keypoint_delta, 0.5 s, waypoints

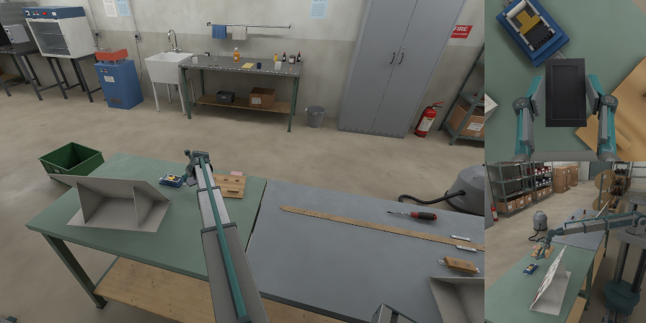R -272 796 964, -37 83 43, 80 5 60, 52. Base. Camera 1716, 0 58 81, 100 0 0

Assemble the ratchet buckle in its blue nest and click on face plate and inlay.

R416516577487495425410488459 B500500500
